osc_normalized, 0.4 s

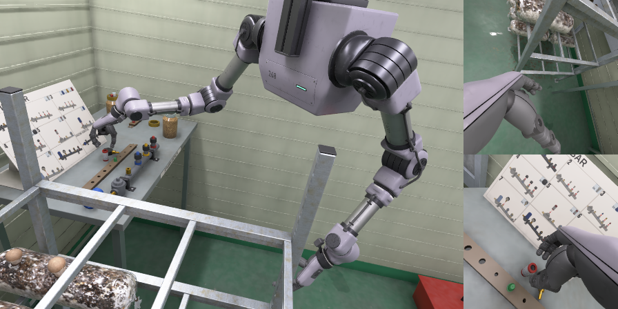R 477 -539 956, -1 0 -100, 87 -50 -1, 40, tips 15 19 124, 23 74 125, 5 74 125, -11 40 66, -27 37 59. L 50 136 758, 29 -85 -44, -56 -52 64, 96, tips 15 12 123, 26 -105 124, 5 -106 125, -16 -106 122, -40 -102 103. Base. Camera 635 586 1546, -50 -72 -48, -85 51 13

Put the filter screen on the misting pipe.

[0.002, -0.003, -0.011, 0.000, 0.000, 0.000, 0.18, 0.000, 0.000, 0.000, 0.000, 0.000, 0.000, 0.000, 0.000, 0.000, 0.000, 0.000, 0.000, 0.000, 0.000, 0.000, 0.000, 0.000, 0.000, 0.000, 0.000, 0.000, -1.00, 0.000, 0.000, 0.000, 0.000, 0.000, 0.000, 0.000, 0.000, 0.000, 0.000, 0.000, 0.000, 0.000, 0.000, 0.000, 0.000, 0.000, 0.000]
